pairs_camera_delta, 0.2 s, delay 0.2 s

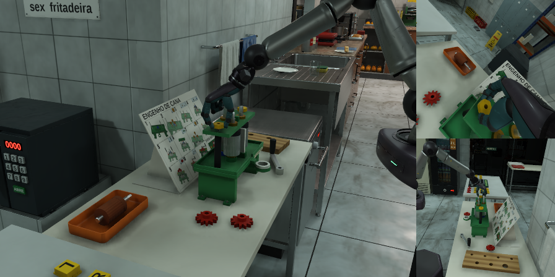R 31 -45 1235, 1 95 32, -99 -4 14, 26, tips 12 24 124, 23 64 125, 6 67 125, -10 43 56, -22 42 51. Base. Camera 1380, 1 -94 -34

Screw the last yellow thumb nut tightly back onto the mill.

position x=+1 y=-1 z=+0 rotation rx=+0.3 ry=+25.3 rz=+8.9 grip=-15 thumb thumb_x=+6 thumb_y=+20 thumb_z=-4 index index_x=-1 index_y=-8 index_z=-2 middle middle_x=-1 middle_y=-11 middle_z=-4 ring ring_x=+0 ring_y=+0 ring_z=+0 little little_x=+0 little_y=+0 little_z=+0
